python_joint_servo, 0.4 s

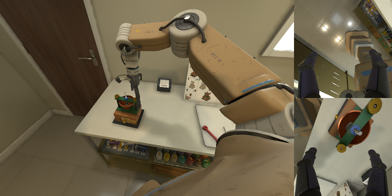R joints 114 16 -123 64 -76 31 152, 494 -260 200, 0 0 -100, 96 -28 0, 126, tips 0 -75 146, 0 74 147. L joints 170 22 -142 99 -78 65 -131, 317 298 438, 0 0 -100, 0 -100 0, 126, tips 0 75 146, 0 -74 147. Torso joints 515. Base. Head -36 42. Camera 89 -49 591, 60 -44 -67, -58 -81 0
right.servo_j([1.984, 0.279, -2.142, 1.117, -1.327, 0.535, 2.647])
right.gripper.move(0.126)
right.move_thumb(0.000, -0.075, 0.146)
right.move_index(0.000, 0.074, 0.147)
left.servo_j([2.959, 0.379, -2.480, 1.734, -1.368, 1.139, -2.281])
left.gripper.move(0.126)
left.move_thumb(0.000, 0.075, 0.146)
left.move_index(0.000, -0.074, 0.147)
torso.move(0.515)
base.move(0.000, 0.000, 0.000)
head.move(-0.623, 0.729)

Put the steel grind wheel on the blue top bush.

right.servo_j([1.996, 0.458, -2.125, 1.307, -1.314, 0.442, 2.607])
right.gripper.move(0.103)
right.move_thumb(0.000, -0.059, 0.146)
right.move_index(0.000, 0.058, 0.147)
left.servo_j([2.959, 0.379, -2.479, 1.735, -1.368, 1.139, -2.280])
